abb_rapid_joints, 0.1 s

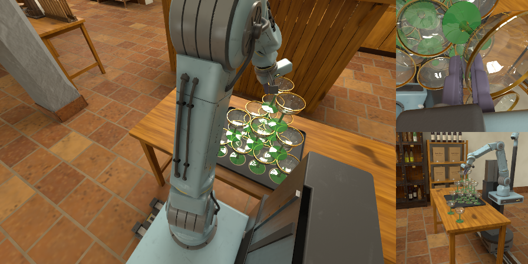R joints 76 11 -16 108 -34 56 -46, 0 -463 329, -31 -24 -92, -70 -60 39, 9. Torso joints 462. Base. Camera -23 117 706, 31 -57 -76, -88 -48 0
MoveAbsJ [76.2,11.1,-16.1,107.6,-34.5,56.3,-45.7], vmax, fine, tool0;
g_MoveTo 8.6;
Set_torso [462.5];
Set_base [0.0,0.0,0.0];

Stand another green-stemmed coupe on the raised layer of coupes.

g_MoveTo 26.7;
Set_base [-0.1,0.0,0.0];
